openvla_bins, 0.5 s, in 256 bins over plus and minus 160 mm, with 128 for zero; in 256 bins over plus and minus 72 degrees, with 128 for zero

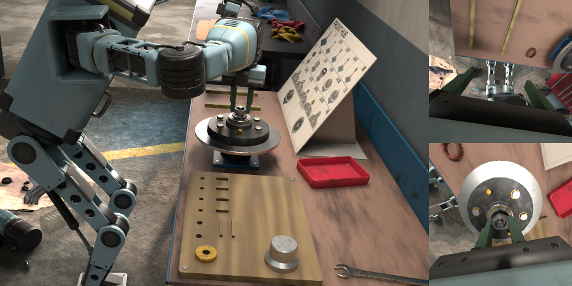R 72 -97 1361, -7 89 45, 98 15 -15, 31. L 25 -361 1720, -30 94 16, 8 19 -98, 110. Base. Camera 654, 7 -89 -45

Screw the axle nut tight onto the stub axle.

128 128 128 128 128 128 98 128 128 128 128 128 128 255 128 128 128
